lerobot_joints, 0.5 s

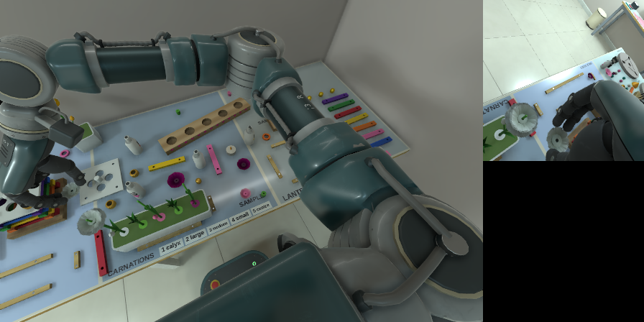R joints 86 8 -78 96 103 -68 -30, 383 213 260, 3 2 -100, -43 90 0, 27, tips 14 21 124, 24 62 125, 6 65 125, -10 41 59, -22 40 54. Torso joints 714. Base. Head -26 60. Camera 114 -30 618, 44 -22 -87, -43 -90 0
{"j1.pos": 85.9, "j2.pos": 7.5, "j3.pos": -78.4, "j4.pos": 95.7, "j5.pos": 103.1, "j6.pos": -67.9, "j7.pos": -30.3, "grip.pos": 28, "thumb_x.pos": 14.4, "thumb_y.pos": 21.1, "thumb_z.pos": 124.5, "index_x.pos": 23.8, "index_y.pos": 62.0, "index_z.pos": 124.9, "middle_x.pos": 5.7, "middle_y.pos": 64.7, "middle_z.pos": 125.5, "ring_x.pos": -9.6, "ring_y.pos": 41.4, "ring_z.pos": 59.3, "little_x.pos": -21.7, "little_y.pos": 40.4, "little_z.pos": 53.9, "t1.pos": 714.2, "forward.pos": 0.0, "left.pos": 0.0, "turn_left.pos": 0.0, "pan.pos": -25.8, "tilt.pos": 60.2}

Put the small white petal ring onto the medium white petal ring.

{"j1.pos": 84.1, "j2.pos": 4.0, "j3.pos": -78.4, "j4.pos": 97.9, "j5.pos": 104.2, "j6.pos": -69.6, "j7.pos": -34.6, "grip.pos": 13, "thumb_x.pos": 13.5, "thumb_y.pos": 27.0, "thumb_z.pos": 123.5, "index_x.pos": 23.6, "index_y.pos": 61.6, "index_z.pos": 125.4, "middle_x.pos": 6.5, "middle_y.pos": 60.4, "middle_z.pos": 124.4, "ring_x.pos": -9.6, "ring_y.pos": 41.5, "ring_z.pos": 59.2, "little_x.pos": -21.5, "little_y.pos": 40.3, "little_z.pos": 53.8, "t1.pos": 714.2, "forward.pos": 0.0, "left.pos": -0.1, "turn_left.pos": 0.0, "pan.pos": -25.8, "tilt.pos": 60.2}
